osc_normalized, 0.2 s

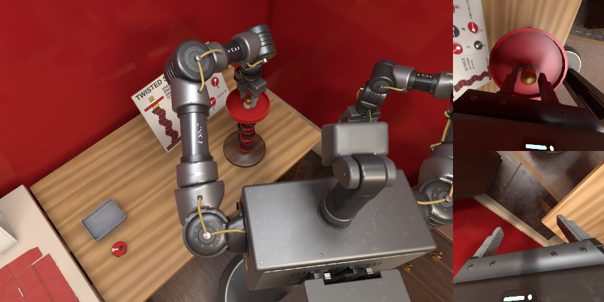R 505 -329 187, 0 0 -100, 0 100 0, 110. L 574 82 336, 0 0 -100, -83 -55 0, 42. Base. Camera -145 237 1210, 51 -5 -86, -11 -99 -1

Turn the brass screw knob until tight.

[0.000, 0.000, 0.000, 0.000, 0.000, 0.000, -1.00, 0.001, -0.002, -0.003, -0.002, 0.000, 0.686, 0.24, 0.000, 0.000, 0.000]
